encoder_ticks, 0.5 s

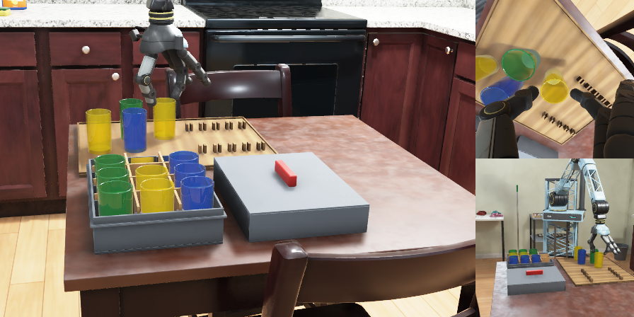R joints -35 45 -3 99 6 35 -33, 649 378 878, 2 3 -100, 49 87 4, 60, tips 0 -43 176, 30 120 161, 0 40 178, -30 125 157. Torso joints 533. Camera 1055 -1082 1247, -14 93 -33, 99 16 3
1652,2554,2009,3173,2116,2443,1673,60,0,-43,176,30,120,161,0,40,178,-30,125,157,533

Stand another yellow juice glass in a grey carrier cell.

1655,2565,2014,3176,2115,2426,1667,36,0,-37,176,30,125,156,0,32,177,-30,125,157,533
